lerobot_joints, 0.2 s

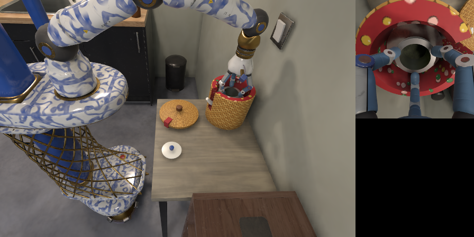R joints 12 55 26 62 -23 68 -127, 660 17 152, 0 1 -100, -76 65 1, 60, tips 0 -36 147, 34 20 147, -32 19 147. Torso joints 589. Base. Camera 412 -557 591, 4 68 -73, 100 -2 4
{"j1.pos": 11.7, "j2.pos": 55.3, "j3.pos": 26.4, "j4.pos": 61.7, "j5.pos": -22.5, "j6.pos": 67.7, "j7.pos": -126.5, "grip.pos": 42, "thumb_x.pos": 0.0, "thumb_y.pos": -35.9, "thumb_z.pos": 147.0, "index_x.pos": 34.4, "index_y.pos": 20.0, "index_z.pos": 146.8, "middle_x.pos": -32.3, "middle_y.pos": 19.3, "middle_z.pos": 146.9, "t1.pos": 589.2, "forward.pos": 0.0, "left.pos": 0.0, "turn_left.pos": 0.0}

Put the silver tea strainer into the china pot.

{"j1.pos": 11.7, "j2.pos": 55.3, "j3.pos": 26.4, "j4.pos": 61.7, "j5.pos": -22.5, "j6.pos": 67.7, "j7.pos": -126.5, "grip.pos": 31, "thumb_x.pos": 0.0, "thumb_y.pos": -34.9, "thumb_z.pos": 146.0, "index_x.pos": 30.4, "index_y.pos": 18.0, "index_z.pos": 145.8, "middle_x.pos": -29.3, "middle_y.pos": 17.3, "middle_z.pos": 145.9, "t1.pos": 589.2, "forward.pos": -0.2, "left.pos": 0.0, "turn_left.pos": 0.0}
